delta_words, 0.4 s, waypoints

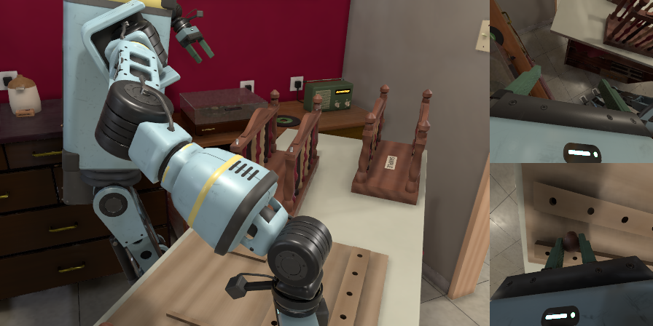R 78 533 433, 0 100 0, -6 0 100, 28. L -149 289 1588, 61 76 -20, -31 0 -95, 110. Base. Camera 585, 1 42 91, 100 -2 0

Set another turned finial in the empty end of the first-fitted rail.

R right 10 up 97 away 115 tipaway 0 close 28 L right 0 B500500500
